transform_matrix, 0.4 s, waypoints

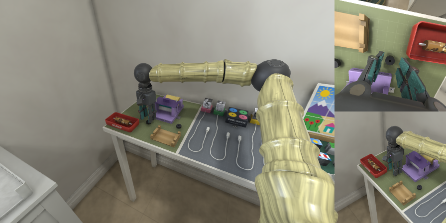R 733 -209 49, 0 0 -100, 84 54 0, 42. Base. Head -25 34. Camera 131 -38 496, 75 -35 -56, -42 -91 0
matrix: -0.541 0.841 -0.001 0.733 0.841 0.541 0.000 -0.209 0.001 -0.001 -1.000 0.049; gripper: 0.042
base: 0.000 0.000 0.000
head: -0.438 0.593

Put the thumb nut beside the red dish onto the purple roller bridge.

matrix: -0.539 0.842 -0.001 0.732 0.842 0.539 0.000 -0.209 0.001 -0.001 -1.000 0.033; gripper: 0.038
head: -0.436 0.594
